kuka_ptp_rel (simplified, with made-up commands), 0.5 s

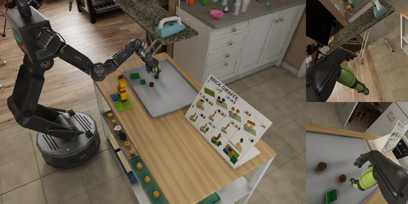R joints 40 52 -26 81 24 -88 63, 538 -525 122, 0 -1 -100, 52 -86 1, 42, tips 15 19 124, 24 75 125, 6 75 125, -10 40 66, -21 39 60. L joints 74 59 -42 122 69 -102 50, 443 259 335, 0 0 -100, -100 0 0, 96, tips 15 12 123, 21 -106 124, 4 -106 125, -13 -107 122, -28 -104 102. Torso joints 443. Base. Camera -293 -1510 1070, 47 56 -69, 76 -65 0

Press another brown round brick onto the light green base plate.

R: PTP_REL {A1 -3.16, A2 -4.70, A3 -0.99, A4 -4.12, A5 -6.18, A6 0.40, A7 10.05}
R: GRIP(41.1)
L: PTP_REL {A1 -0.01, A2 0.08, A3 0.06, A4 0.11, A5 0.06, A6 0.00, A7 0.04}
